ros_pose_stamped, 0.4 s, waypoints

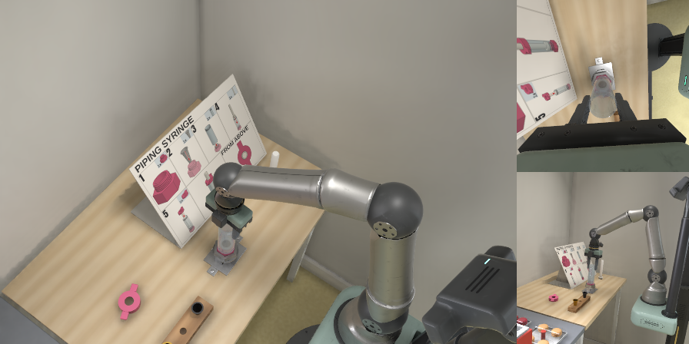R 459 39 164, 0 0 -100, -100 10 0, 45. Camera 147 532 1300, 25 -50 -83, -83 -56 8
pose: {position: {x: 0.4591, y: 0.0387, z: 0.1639}, orientation: {x: 0.672, y: -0.740, z: -0.003, w: 0.000}}
gripper: {position: 0.0450}

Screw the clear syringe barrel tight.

pose: {position: {x: 0.4594, y: 0.0383, z: 0.1638}, orientation: {x: 0.297, y: -0.955, z: -0.001, w: 0.001}}
gripper: {position: 0.0404}
